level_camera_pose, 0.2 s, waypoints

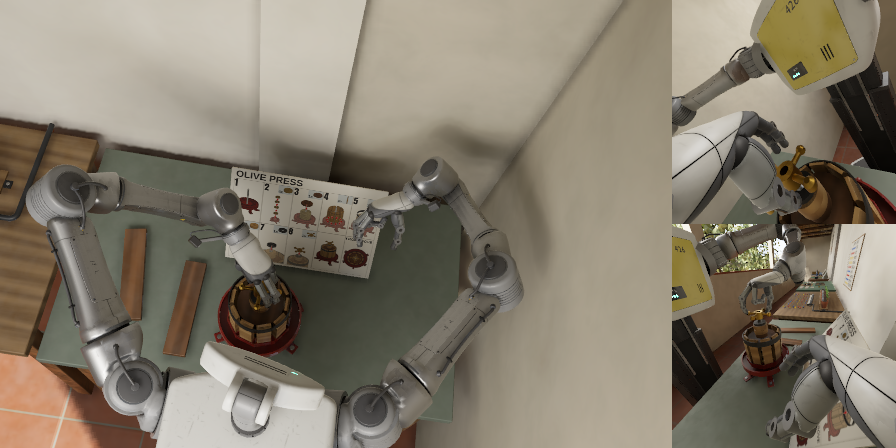R 276 1504 665, -8 80 -59, -99 -1 13, 72, tips 11 7 134, 26 94 135, 7 95 135, -11 43 71. L -16 1481 518, 20 95 -24, -63 31 71, 66, tips 12 -10 134, 26 -93 135, 7 -92 135, -11 -44 69. Base. Camera 1769, 10 90 43, 99 -11 0
R569876416492580441401499513072t500500500i500500500m500500500r500500500 L496870380520595476437531571066t500500500i500500500m500500500r500500500 B500500500

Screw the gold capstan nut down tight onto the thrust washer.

R569876416492580440401500513072m500501500 L496869379526592469439540569079t499506500i500494500m500492500r500500502
